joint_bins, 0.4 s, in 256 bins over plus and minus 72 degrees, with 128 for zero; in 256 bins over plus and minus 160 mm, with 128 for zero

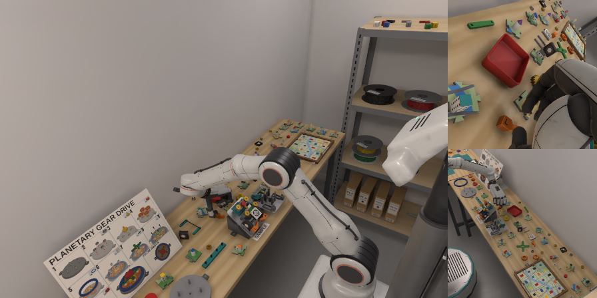R joints -5 37 87 -64 82 79, 661 -83 41, -18 -2 -98, 15 -99 -1, 14, tips 24 42 154, 24 91 157, 9 62 105, -14 57 94, -30 55 84. Torso joints 504. Base. Camera 0 631 1004, 54 -65 -54, -80 -60 -8

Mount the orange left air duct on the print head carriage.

128 134 127 128 123 133 25 128 128 128 128 128 128 128 128 128 128 128 128 128 128 128 128 128 128 128
